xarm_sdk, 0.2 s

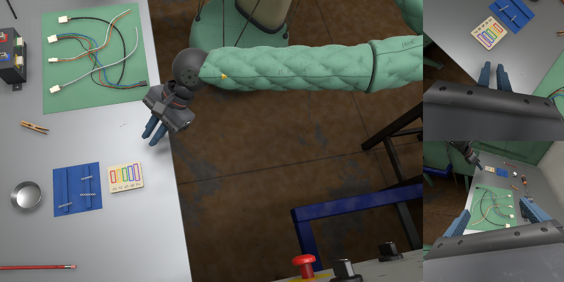R 623 -66 240, 56 69 -46, 82 -39 41, 110. L 827 368 45, 66 -3 -75, 0 -100 3, 15. Camera 947 647 779, -28 -22 -94, -71 70 5
right.set_servo_cartesian([622.5, -65.9, 240.2, 138.2, -51.6, 99.9])
right.set_gripper_position(850)
left.set_servo_cartesian([827.4, 368.5, 45.0, 177.7, -41.1, 1.3])
left.set_gripper_position(118)

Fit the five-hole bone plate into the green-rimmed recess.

right.set_servo_cartesian([622.5, -66.0, 240.1, 138.1, -51.7, 99.9])
left.set_servo_cartesian([807.3, 365.9, 44.1, 177.9, -42.1, -8.4])
